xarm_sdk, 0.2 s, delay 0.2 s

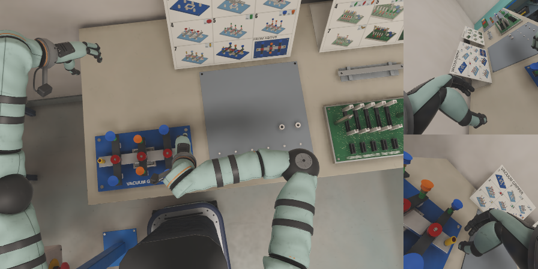R 431 -82 111, 0 0 -100, 98 -18 0, 22, tips 13 21 105, 20 56 105, 5 55 105. L 662 123 296, 0 0 -100, -49 87 0, 50, tips 13 -8 105, 20 -71 106, 5 -71 106. Base. Camera 308 -125 1042, 17 -2 -99, -15 -99 0
right.set_servo_cartesian([431.2, -81.9, 111.1, 179.8, 0.1, 79.8])
right.set_gripper_position(232)
right.move_thumb(13.0, 21.1, 104.7)
right.move_index(20.2, 56.0, 105.3)
right.move_middle(5.5, 55.2, 105.2)
left.set_servo_cartesian([662.0, 123.2, 295.8, -179.9, 0.1, -150.8])
left.set_gripper_position(527)
left.move_thumb(12.6, -8.1, 104.6)
left.move_index(20.3, -70.6, 105.5)
left.move_middle(5.4, -70.7, 105.6)
base.move(0.0, 0.0, 0.0)

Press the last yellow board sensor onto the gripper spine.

right.set_servo_cartesian([437.7, -108.6, 148.9, 179.8, 0.1, 96.5])
right.set_gripper_position(789)
right.move_thumb(13.0, -6.5, 104.8)
right.move_index(20.3, 84.6, 105.5)
right.move_middle(5.5, 84.3, 105.4)
left.set_servo_cartesian([662.0, 122.5, 295.8, -180.0, 0.2, -150.7])
left.move_thumb(12.7, -7.8, 104.6)
left.move_index(20.3, -71.2, 105.5)
left.move_middle(5.4, -71.2, 105.7)
base.move(0.0, 0.1, 0.0)
